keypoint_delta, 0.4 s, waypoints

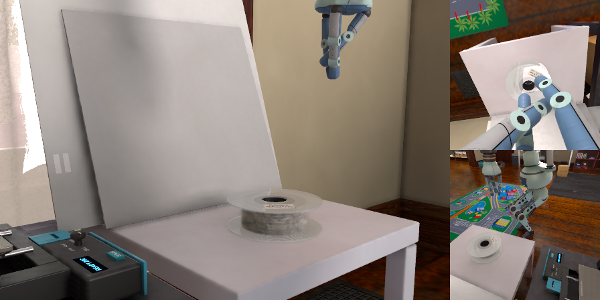R 201 -27 833, 0 100 0, -100 0 0, 32, tips 0 29 134, 16 14 156, -18 10 156. Camera 304, 0 14 99, 100 0 0

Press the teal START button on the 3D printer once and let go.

R500500500479500500521500500t500474512i501495453m502499453
